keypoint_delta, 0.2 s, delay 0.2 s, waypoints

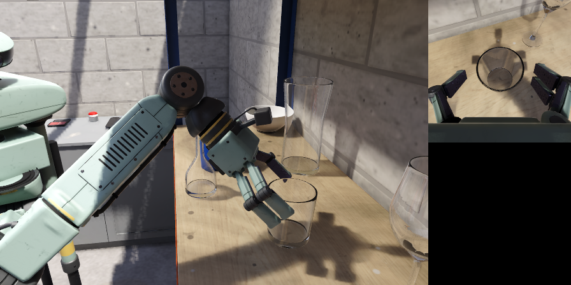R 117 276 446, 71 68 -20, -27 0 -96, 120. Camera 352, 0 37 93, 100 1 0

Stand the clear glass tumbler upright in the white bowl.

R514513496494500483506500517
